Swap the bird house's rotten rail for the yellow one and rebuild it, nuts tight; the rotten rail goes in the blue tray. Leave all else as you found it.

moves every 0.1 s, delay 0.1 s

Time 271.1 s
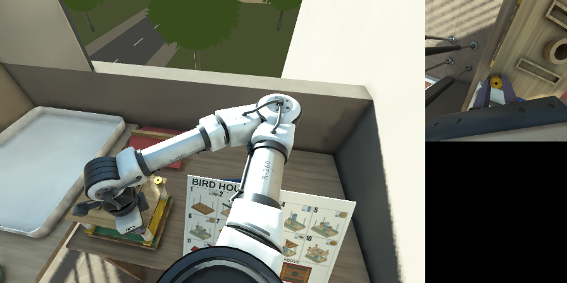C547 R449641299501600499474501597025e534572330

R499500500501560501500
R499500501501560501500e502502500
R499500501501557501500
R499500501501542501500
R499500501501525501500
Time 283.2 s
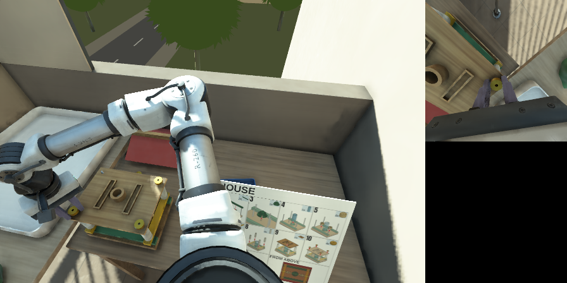C547 R401641308500600500418500443024e486562334

R499503500500562500500
R499503500499562500500
R499503501499562500500
R499503501500562500500
R499503501500562500500
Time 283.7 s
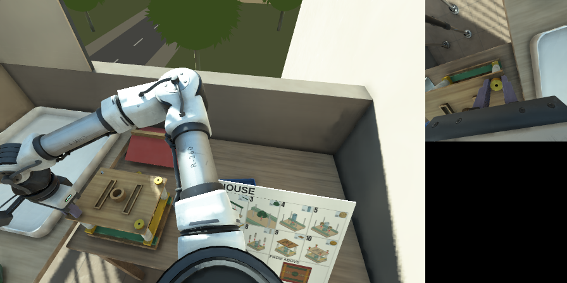C547 R400641308500600500411500546024e484558332

R500503501500562500500
R500503501500562500500
R500503502499562500500
R501503502499562500500
R501503502500562500500e501500500
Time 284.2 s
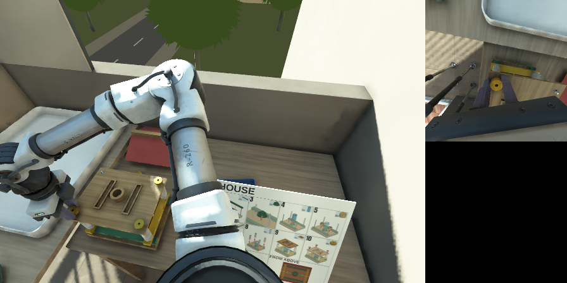C547 R400641309500600500499500600024e483553331

R502503501500562500500
R502503501500562500500
R502503501499562500500e501502501
R502503501499562500500e503507503
R502503500499562500500
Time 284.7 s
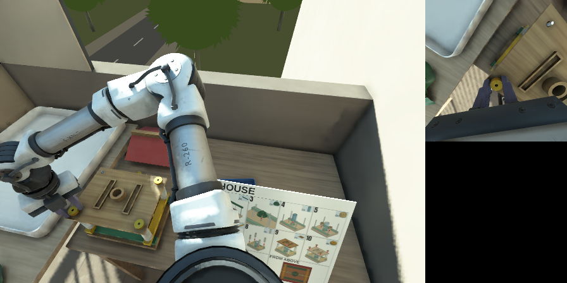C547 R400641310500600500588500548024e483553331

R503503500499562500500e501497499
R503503499500562500500e502505502
R502503499500559500510
R502503499499544500508
R501503499499522500500
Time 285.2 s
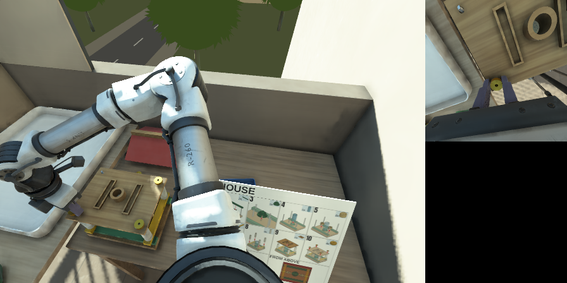C547 R401641309500600500585500448024e484552331

R501503499500487500500
R500502500500458500500
R500500500500442500500
R500499500501439500500
R500500499501439500500
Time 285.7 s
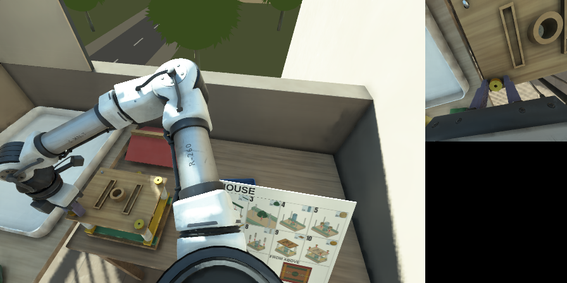C547 R401641309500600500600500494032e485556332

R500500500501439500500
R500500500500439500500
R500499500500438500500
R500500501500438500500
R500500500501439500500
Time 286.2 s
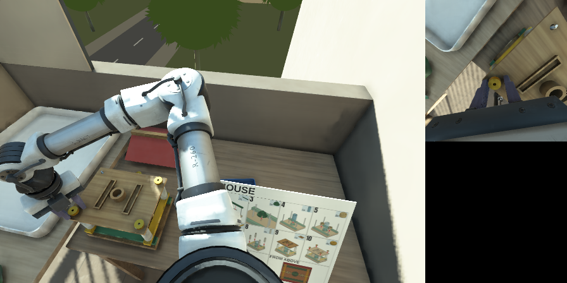C547 R401641309500600500551500586032e486561333

R500500500501439500500
R500500499500439500500
R500500500500439499500
R500500500501439500500
R499500500500439500500
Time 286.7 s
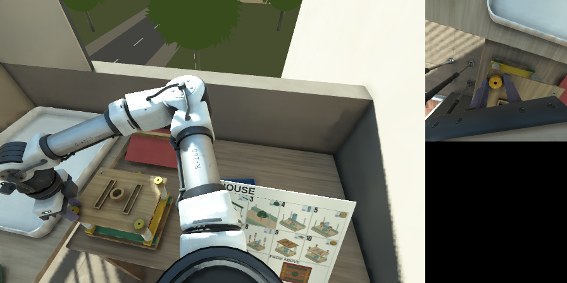C547 R401641309500600500449500586032e486564334

R500500500500439500500
R500499500500439500500
R500499500501438500500
R499500500501438500500
R499500499500439500500
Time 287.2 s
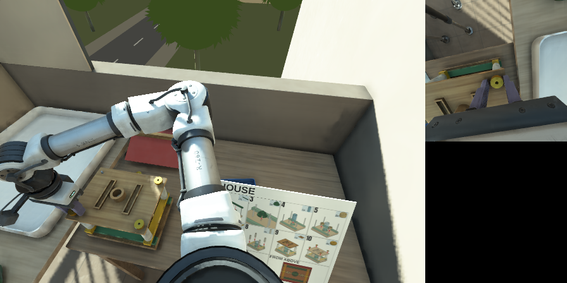C547 R401641309500600500400500494032e487568335

R500500499500439499500
R500500500501439500500
R500500500501439500500
R500500500500442500485
R500500500500457500500
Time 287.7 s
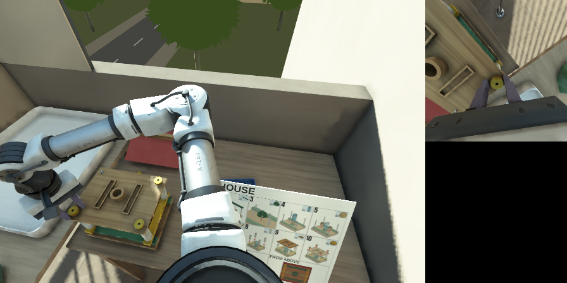C547 R401641309500600500458500409032e487570335

R500500500500475500500
R500499500500489500500
hold
hold
hold
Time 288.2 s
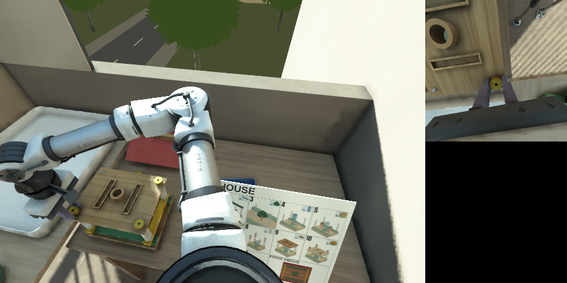C547 R401641308500600499490499401025e487571335

R500500501501501500491
hold
hold
R500500501500524500500
R500500501500548500500
R500500501500561500500
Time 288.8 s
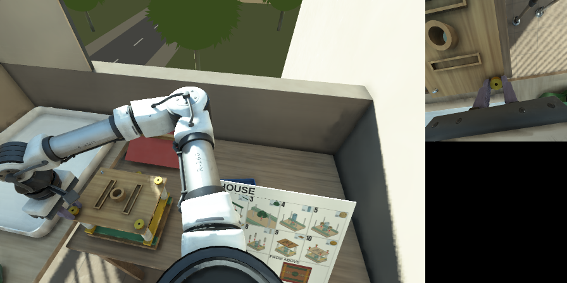C547 R401641308500600500469500405025e487570335

R500500501500562500500
R500500501500562500500
R500500502499562500500
R500500502499562500500
R501500502500563500500
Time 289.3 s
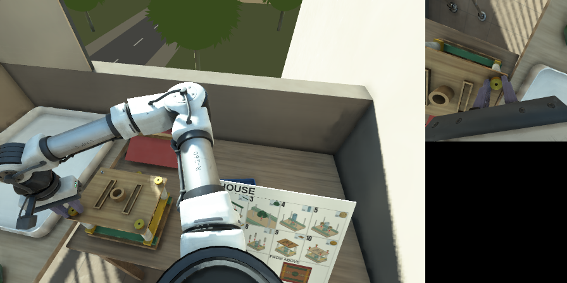C547 R401641308500600500402500482025e486567335

R501500502500563500500
R501500502500562500500e502497500
R501500502500562500500
R502500501500562500500
R502500501500563499500
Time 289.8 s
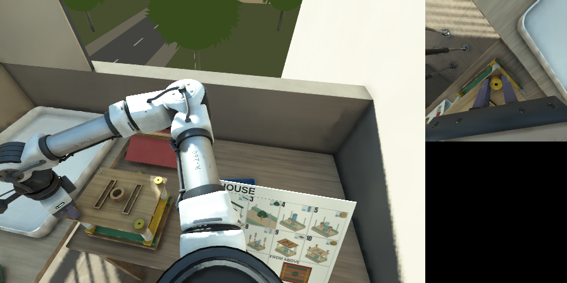C547 R400641308499600499438500579024e486565334

R502500501500563499500
R502500501500562499500
R502500500500562499500
R502500500499562500500
R502500500499562500500
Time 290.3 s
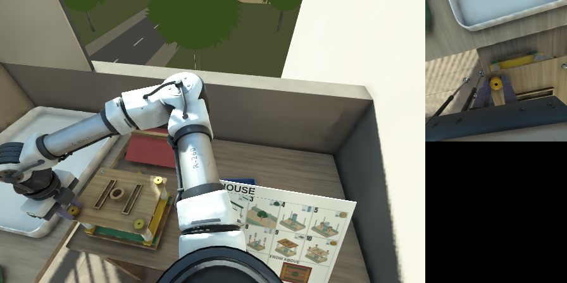C547 R400641309500600500541500591024e485560333

R502500500499562500500
R502500499499562499500
R501500499499562500500
R501500499499562500500
R501500499499563500500
